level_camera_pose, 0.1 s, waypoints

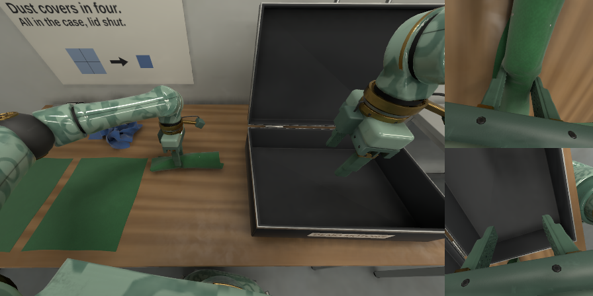R 241 285 206, 0 100 1, -15 1 -99, 66. L -152 483 337, -1 98 -21, 1 -21 -98, 35. Base. Head 8 52. Camera 518, 0 78 62, 100 0 0
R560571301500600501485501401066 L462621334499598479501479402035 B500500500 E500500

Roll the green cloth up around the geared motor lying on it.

R560571302500600499485499401066 L462621335500596471501471404030 E499500
